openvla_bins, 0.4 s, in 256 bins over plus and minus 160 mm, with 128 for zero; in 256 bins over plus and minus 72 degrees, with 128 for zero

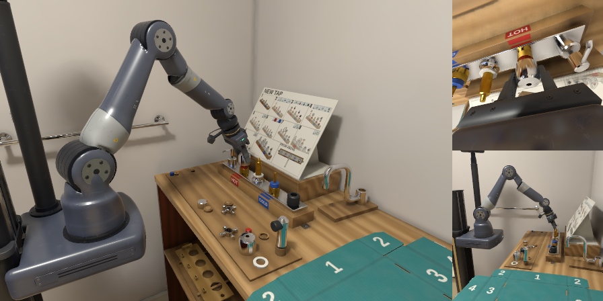R 70 28 1104, 37 78 50, -50 -29 82, 46. Base. Camera 510, -1 -94 -34

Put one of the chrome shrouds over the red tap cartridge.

128 135 131 128 128 128 93 128 128 128
